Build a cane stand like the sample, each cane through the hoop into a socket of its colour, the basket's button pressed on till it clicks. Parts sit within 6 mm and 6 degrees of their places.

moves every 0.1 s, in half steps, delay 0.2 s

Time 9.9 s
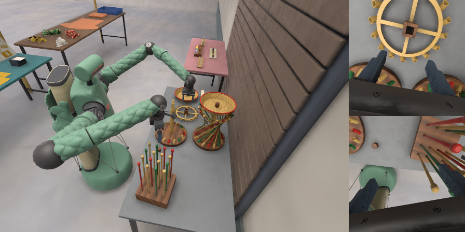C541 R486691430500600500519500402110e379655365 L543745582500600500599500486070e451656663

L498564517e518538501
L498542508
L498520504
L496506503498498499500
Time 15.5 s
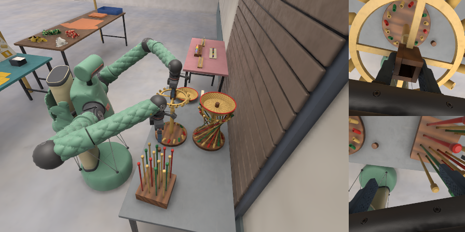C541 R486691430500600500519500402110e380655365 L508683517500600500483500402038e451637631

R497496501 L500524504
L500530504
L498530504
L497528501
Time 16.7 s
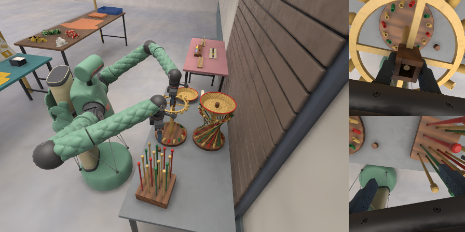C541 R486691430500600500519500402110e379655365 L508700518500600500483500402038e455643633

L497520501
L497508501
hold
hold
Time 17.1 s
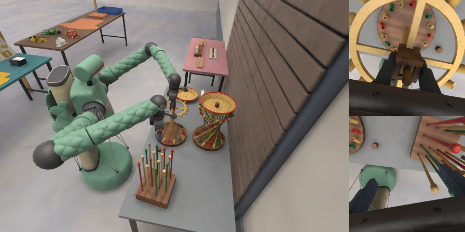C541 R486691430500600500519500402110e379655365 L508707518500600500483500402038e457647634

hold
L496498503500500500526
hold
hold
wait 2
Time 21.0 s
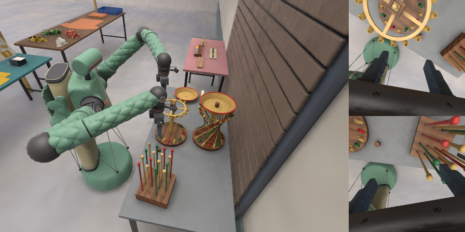C541 R486677430500600500519500402110e379643365 L491665502501600500517500401064e444615621

R497456501e509462500 L497456501e509466487
R496458503e510462499 L497458501e509466487
R496458503e510462499 L496460503e509468487
R496454503e511460501 L496456503e509468487
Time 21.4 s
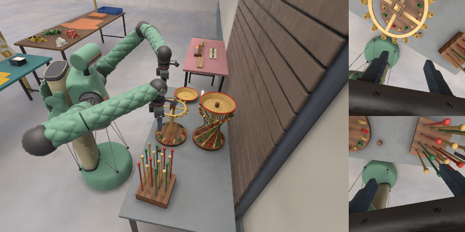C541 R486667430500600500519500402110e379633366 L491656502501600500517500401064e444606621

R496456503e511462501 L496456503e509468487
R496458503e512464499 L496458503e509468487
R497460501e512464499 L496460503e509468487
R497454501e511460501 L496456503e509466487
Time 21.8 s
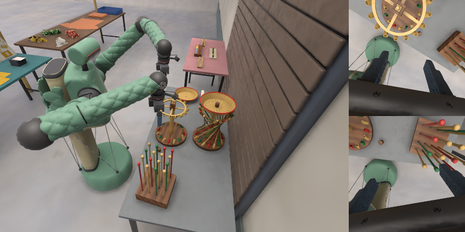C541 R486659430500600500519500402110e379624366 L490647502501600500517500401064e444597621

R497456501e511460501 L496456503e509466487
R496456503e512462499 L496456503e509466487
R496454503e512460499 L496456503e510468485
R496454503e511460501 L499456502e510468485
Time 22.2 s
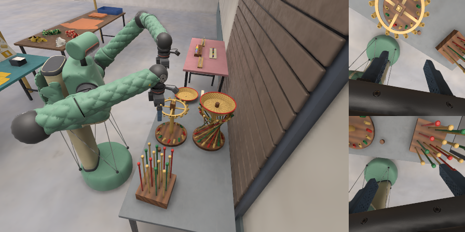C541 R486650430500600500519500402110e379616366 L490638502501600500517500401064e444588621

R496456503e511460501 L499456502e510466485
R496456503e512462499 L496456503e509466487
R497456501e512462499 L495456502e509466487
R497456501e511460501 L496456503e509466487
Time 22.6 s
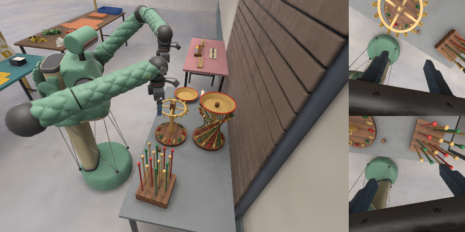C541 R486641430500600500519500402110e379607366 L491629502501600500517500401064e444579621

R496456503e511460501 L496456503e510466485
R496456503e511460501 L496456503e510468485
R496456503e511462501 L496456503e510468485
R496456503e512462499 L496458503e510468485
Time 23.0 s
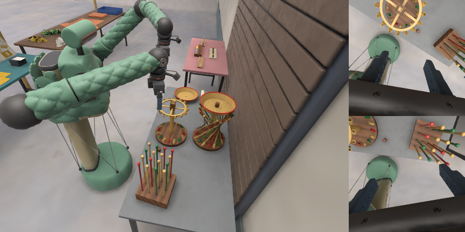C541 R486632430500600500519500402110e379598366 L490620502501600500517500401064e444570621

R496458503e512462499 L496458503e510468485
R496456503e512460499 L496456503e510466485
R496456503e512460499 L496456503e510466485
R496452503e511458501 L496452503e510466485
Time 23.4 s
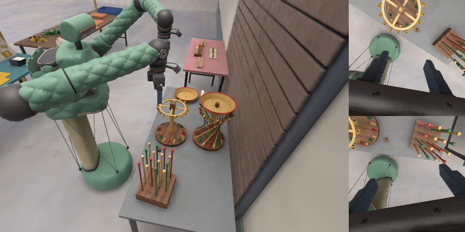C541 R486623430500600500519500402110e379589366 L491612502501600500517500401064e444561621

R497454501e511460501 L496454503e510466485
R496456503e512462499 L496456503e510468485
R496458503e512462499 L496460503e510468485
R496464503e513466498 L496466503e512470486
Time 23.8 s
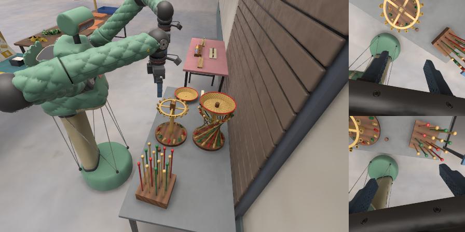C541 R486614430500600500519500402110e379580366 L490602503501600500517500401064e444552621

R496472503e513472498 L496474503e512474486
R496480503e512482499 L496480503e510486485
Re511492501 Le510498485
R496492503
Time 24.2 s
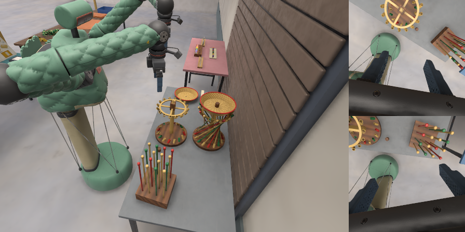C541 R486608430500600500519500402110e379572365 L490596502501600500517500401064e444544622

hold
L496494503
L496494503
hold
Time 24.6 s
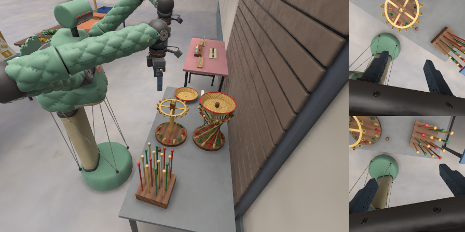C541 R486607430500600500519500402110e379571365 L491596502501600500517500401064e444543622

B500499499
B502494496
B504488492
B505482488
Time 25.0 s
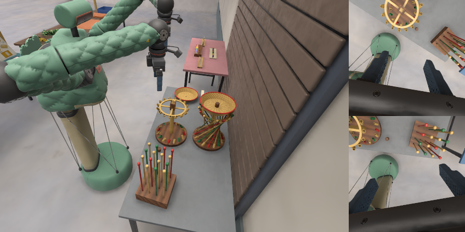C541 R486607430500600500519500402110e379571365 L490595502501600500517500401064e444542621

B506476484
B508471481
B510467478
R494494506 B510462475
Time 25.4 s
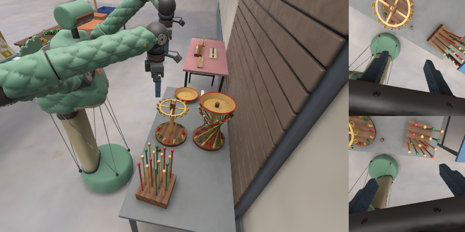C541 R486607415500600500515500401110e376572356 L493596488501600500513500401064e451543609

B510461474
B511460473
L494494506500500500500 B512458472
B511458472
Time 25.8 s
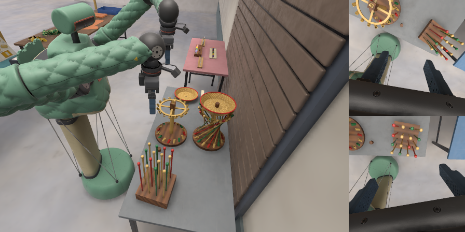C541 R483607389500600500507500400110e370571340 L496596461501600500505500400064e462542588

B510460473
B510462474
B510466477
B509469479
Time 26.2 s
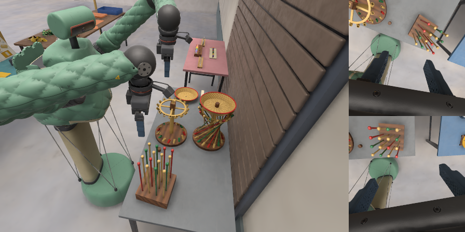C541 R478607361500600500499500400110e361571321 L496596431500600500497500400064e473542561

B507475483
B505481487
B504487491
B502492495
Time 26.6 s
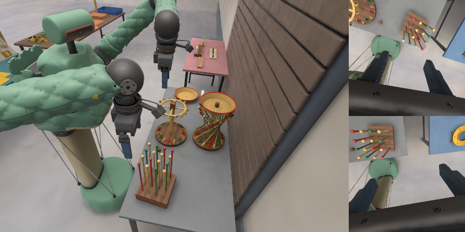C541 R473607342500600500493500400110e353570308 L495596411500600500491500400064e480542541

hold
hold
hold
hold
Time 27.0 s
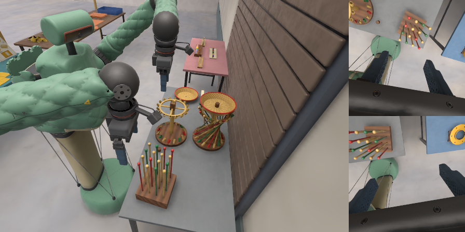C541 R471607338500600500492500400110e351570305 L495595407501600500490500400064e482542535

hold
L499524511498490504494
L500552525497480505486
L504576539495472509500e527530526
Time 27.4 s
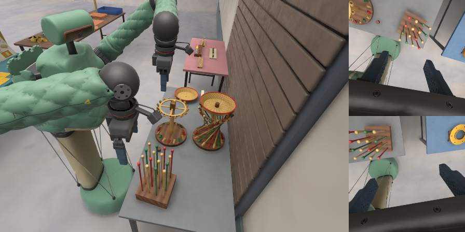C541 R471607338500600500492500400110e351571304 L495596407500600500491500400064e482542534

L504586543494468511481e528532529
L502592542494466511500e529536527
L499596536494466511494e530538521
L496596525494466511500e529538513
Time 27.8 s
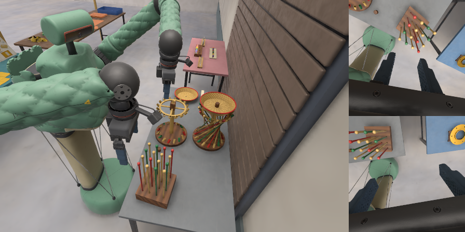C541 R471607338500600500492500400110e351571304 L496613414494600496512497401041e486547542

L492596519496466512496e527538508
L489596512494466511500e527538501
L487592507494466511500e525536495
L483596502494466511500e525538487
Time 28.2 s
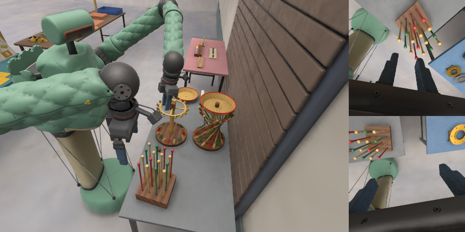C541 R471607338500600500492500400110e351571304 L496635419487599490538496407031e491553548

L480596496494468511497e526538478
L475596487494466511500e524538468
L475594479495466509500e522536460
L474592477495470509500e521536452
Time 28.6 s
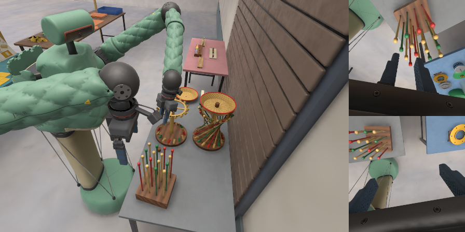C541 R471607338500600500492500400110e351571304 L492657418483597483560497420028e495559548

L474588477495472509500e521534452
L477582483496476507500e519534453
L483574489495482504500e517536457
L489558494496490503500e515534467
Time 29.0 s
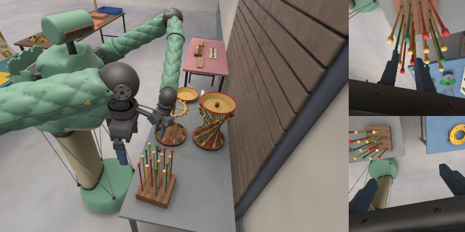C541 R471607338500600500492500400110e351571304 L487677413481595476577499436028e498565540

L496536500
L496518503500498500500
hold
hold
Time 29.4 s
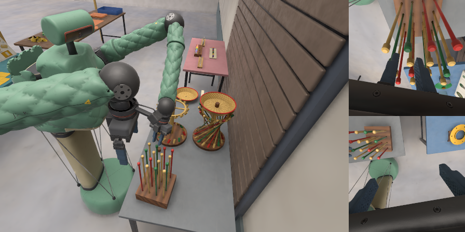C541 R471607338500600500492500400110e351571304 L485689411480594473581500441028e500569534

hold
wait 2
L499520502
L499540502
L499544502498502499500
